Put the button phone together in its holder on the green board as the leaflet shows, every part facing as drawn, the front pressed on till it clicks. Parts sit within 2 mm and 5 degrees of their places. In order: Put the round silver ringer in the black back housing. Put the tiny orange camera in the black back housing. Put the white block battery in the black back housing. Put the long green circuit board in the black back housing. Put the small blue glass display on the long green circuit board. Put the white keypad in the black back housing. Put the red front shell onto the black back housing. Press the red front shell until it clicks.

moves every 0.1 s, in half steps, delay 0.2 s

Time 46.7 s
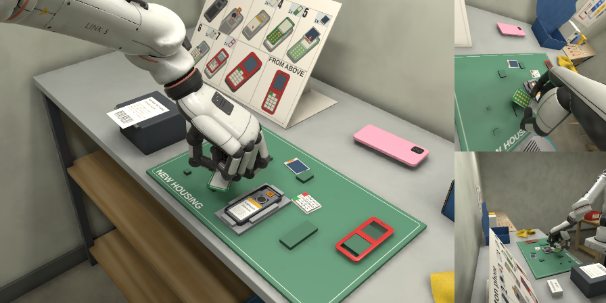C536 R499638418488599500599512491017t524539654i524593656m509562597r486558586l470557578e428523335

R514494489501444501500
R513496490500444500500
R513496490501446499500
R510498490503450500500
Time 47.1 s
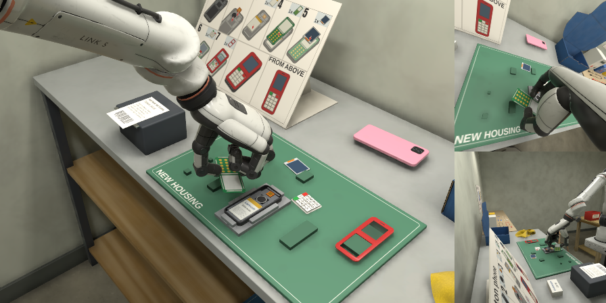C536 R502638416487599495595514529017t524539654i524593656m509562597r486558586l470557578e427521329

R508498489503454500500
R510498490501456499500
R510498490501458499500
R508500491503460500500
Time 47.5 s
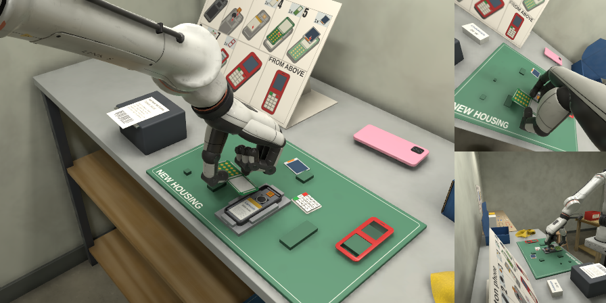C536 R504638414491599491577513562017t524539654i524593656m509562597r486558586l470557578e427521326

R508500491503460500500
R507500493503458500500
R507500493503458500500
R508502491504456501500
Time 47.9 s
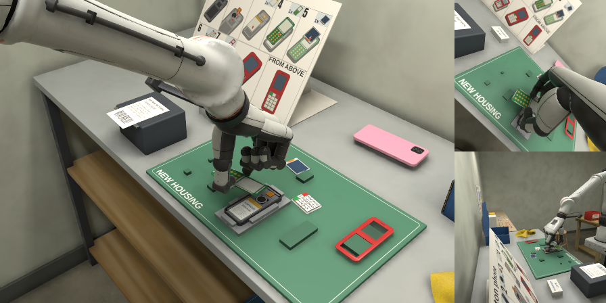C536 R506638412495599489554512583017t524539654i524593656m509562597r486558586l470557578e429521326

R507504490504454501500
R510504490506450500500
R510502490506450500500
R510504490506450503500
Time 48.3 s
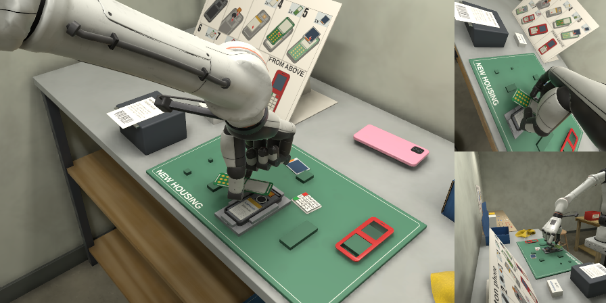C536 R508639410500599490523510597017t524539654i524593656m509562597r486558586l470557578e434522327

R507504490506452503500
R507506490506454503500
R506506491506456503500
R507508493504458504500
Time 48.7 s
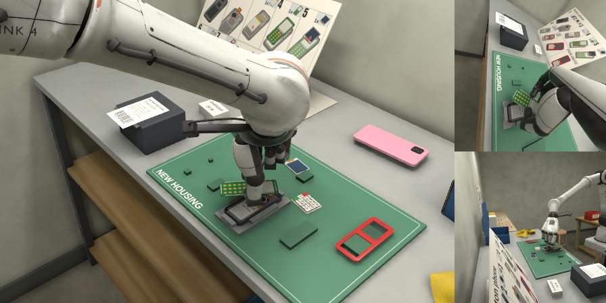C536 R510640408503600495485506599017t524539654i524593656m509562597r486558586l470557578e443525330

R507508493504460504500
R504508493504464504500
R503508494503466503500
R501508496501468504500
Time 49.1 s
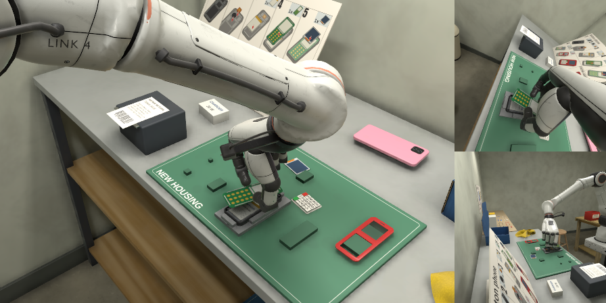C536 R511641407503600500455501589017t524539654i524593656m509562597r486558586l470557578e451529333

R503508497501472504500
R501508499500480503500
R499506499
R499504499
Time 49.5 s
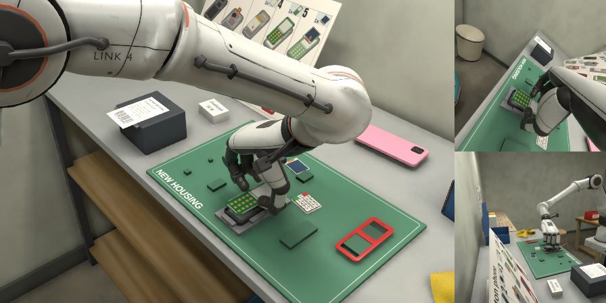C536 R512643407501600502436499577017t524539654i524593656m509562597r486558586l470557578e457534337

hold
hold
hold
R497500500499500501500
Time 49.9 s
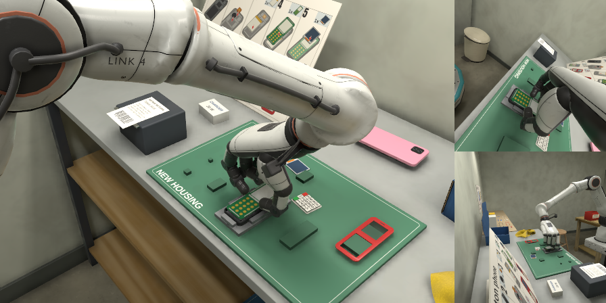C536 R512644407500600502435499576017t524539654i524593656m509562597r486558586l470557578e458534337

R496500499497500503500
R497502500
R499502499
R499502499
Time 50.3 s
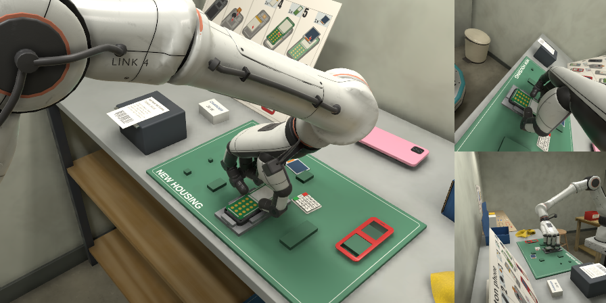C536 R512645407499600500435499576017t524539654i524593656m509562597r486558586l470557578e458535338

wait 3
Rt500501500i500499500
Rt500499500i500501500
Rt500498500i500502500
Rt500497500i500503500
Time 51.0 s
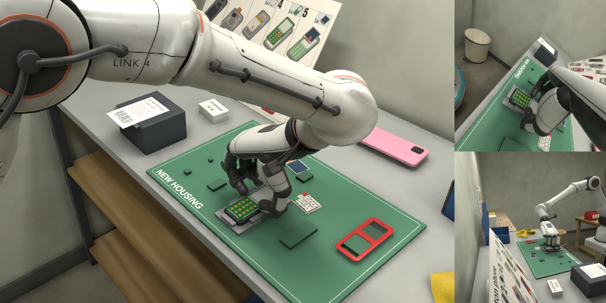C536 R511645407499600500435499576017t524539655i524593657m509562597r486558586l470557578e458535338

Rt500497500i500503500
Rt499496500i499504500
hold
Rm500500503r500500502l500500502
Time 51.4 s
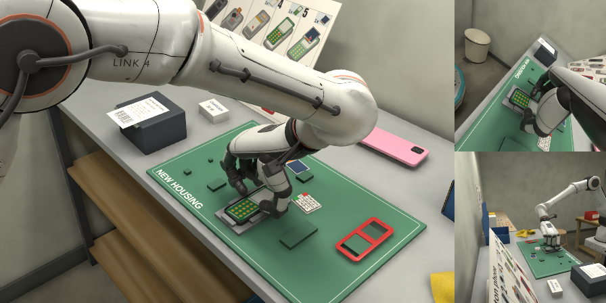C536 R511645407499600500435499576022t524536655i524596657m509562597r486558586l470557578e458535338

Ri500501500m500500505r500500503l500499503
Rt500501500m500500506r499501504l501498504
R499496499t500501500m500500505r500500503l501499504
R499494499r500500503
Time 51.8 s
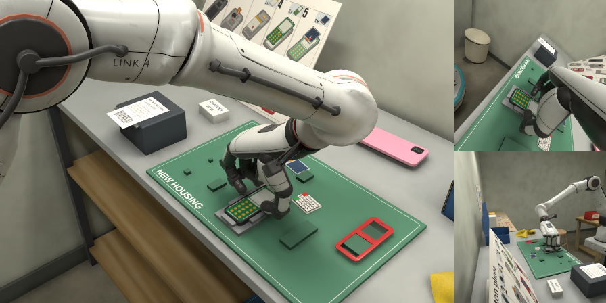C536 R511645407499600500435499576026t523533655i524599657m509562601r486558589l469556580e458535338

R499490499m500500502l500500502
R499486499r500499502
R499488499l500500501
hold
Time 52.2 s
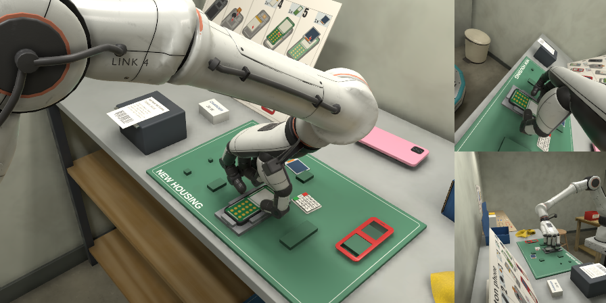C536 R511644407499600500435499576025t523534655i524599657m509562605r486558593l470555584e458534337

hold
R503494503500514500500t501504500i501497500
R504488507500526500500t500503499i500498499
R509486511500534500500t501505499i501496499m500500497r500501498l501501498
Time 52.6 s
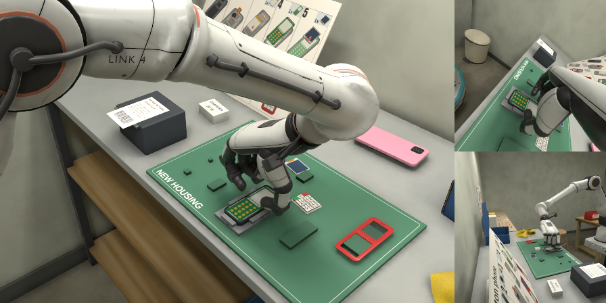C536 R511643407499600500436499576025t523534655i524599657m509562605r486557593l470555585e457534337

R514488517500538500500t500499500i500499500m500500501r500500501l501500500
R520490523501544499500t500502500i500497500m500500499r500500499l500500499
R521490530503548497500t500499501i500500501m500500502r500500501l500500501
R524492532504550499500
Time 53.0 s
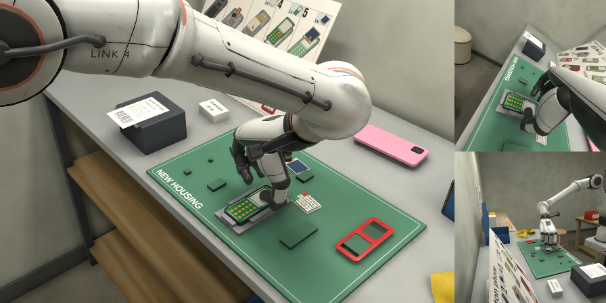C536 R514641410498600500458499591020t524538654i524595656m509562604r486557593l470555584e453531335

R528494537504554499500i500501500
R528496540503556497500
R530496541501556496500
R530500541501556496500
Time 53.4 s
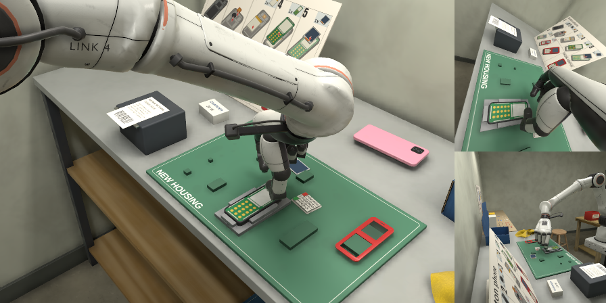C536 R520640418498600501497499600020t524537655i524595656m509562605r486557593l470556584e450529335

R530500541503556497500
R524502535501550496500
R521502530503542494500
R518502527503536494500
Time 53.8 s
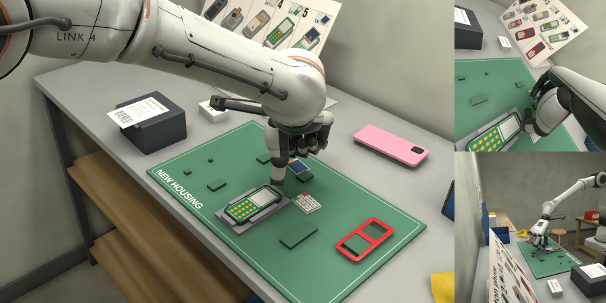C536 R528641428498600501542500591020t524537655i524595656m509562605r486557593l470556584e447529338

R516504524501534496500
R513506521500532497500
R513506518500528497500
R513506518500528497500
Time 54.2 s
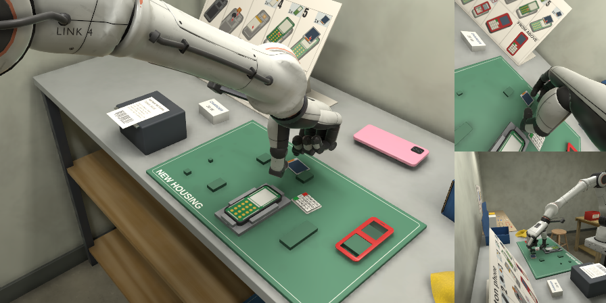C536 R532642433500600502562499579020t524537655i524595656m509562605r486557593l470556584e447530341

R511510517500528497500
R510512516500528497500
R509516511500528497500
R506516508500528497500
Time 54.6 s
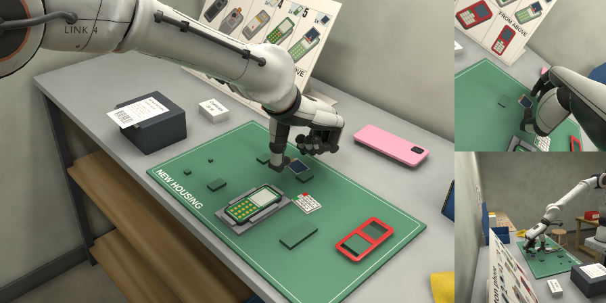C536 R534645437501600502577498564020t524537655i524595656m509562605r486557593l470556584e447532346

R503512506500518497500
hold
R500498497
R500498497499500499500
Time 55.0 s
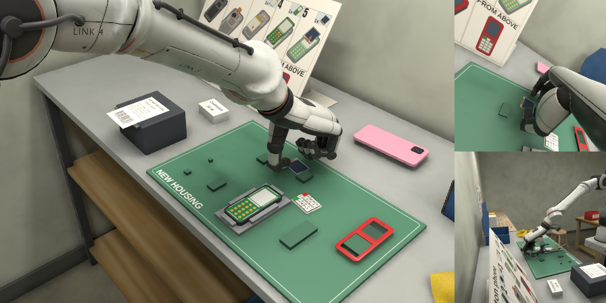C536 R536648438502600502586497550020t524537655i524595656m509562605r486557593l470556584e447534349

hold
hold
R497504500
R497510500
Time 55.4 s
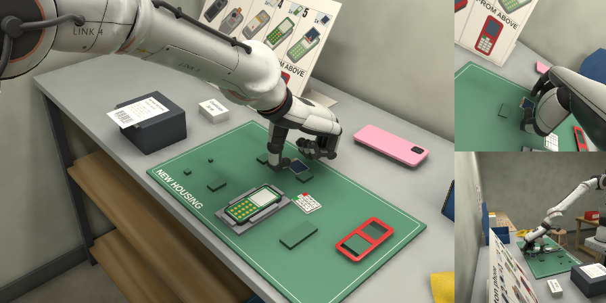C536 R536647438502600501586497551020t524537655i524595656m509562605r486557593l470556584e447534349

R499510499
R499506499
R499504499
R499504499
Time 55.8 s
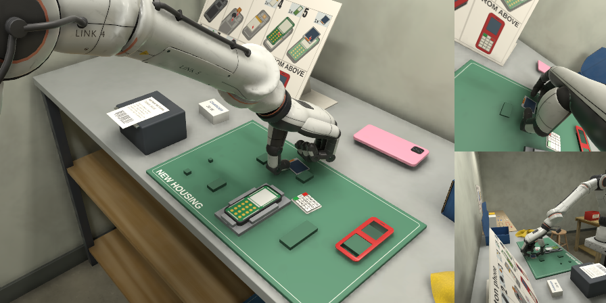C536 R536649438502600501586497551020t524537655i524595656m509562605r486557593l470556584e448534349

hold
R500500497t500503500i500497500
Rt500506500i500495500
hold
